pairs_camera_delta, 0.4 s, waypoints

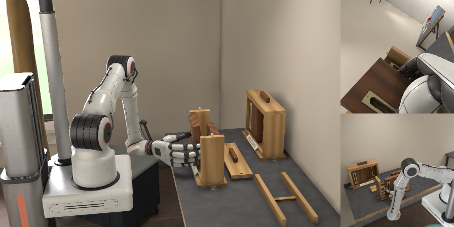R 108 120 1828, 98 -19 5, 11 28 -95, 136, tips 30 -20 174, 30 139 177, 5 137 176, -19 135 174, -40 153 142. Base. Camera 880, -3 -94 -35

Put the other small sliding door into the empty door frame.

position x=+14 y=+6 z=+4 rotation rx=-0.5 ry=-2.2 rz=+6.5 grip=-15 thumb thumb_x=-3 thumb_y=+38 thumb_z=+6 index index_x=+1 index_y=-15 index_z=+2 middle middle_x=+1 middle_y=-15 middle_z=-1 ring ring_x=+1 ring_y=-14 ring_z=+0 little little_x=+0 little_y=-1 little_z=+0 | base forward=+0 left=+0 turn_left=+0.0
